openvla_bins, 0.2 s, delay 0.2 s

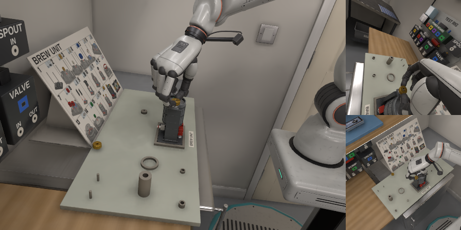R 2 -31 712, -12 85 51, -67 30 -68, 5, tips 17 47 154, 31 84 156, 9 63 99, -14 59 88, -31 57 79. Base. Camera 1342, 12 -85 -51

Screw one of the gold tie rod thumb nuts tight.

128 128 128 128 128 128 9 126 121 130 127 135 130 128 128 128 128 128 128 128 128 128 128 128 128
